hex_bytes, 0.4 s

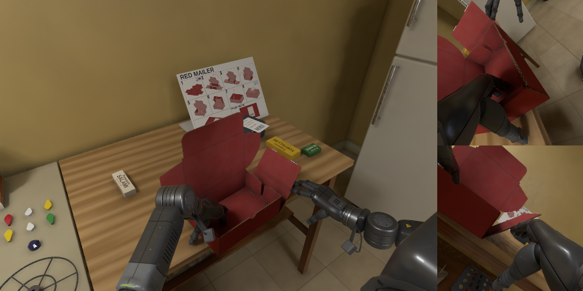R 247 633 576, -48 70 52, -48 -71 52, 96, tips 15 -12 123, 21 105 124, 4 107 125, -13 107 121, -27 101 104. L -41 638 488, -14 99 8, -76 -6 -65, 96, tips 15 10 124, 20 -104 125, 3 -106 124, -13 -96 121, -28 -96 106. Base. Camera 1496, -1 57 82, 100 2 0

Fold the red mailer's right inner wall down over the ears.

79598271EAF28C16EC45680188F8028027397FE7FC72F8008017368017FF77A8297FF7FC8008008008001E1800800800800800800800800800800800800800800800800800800
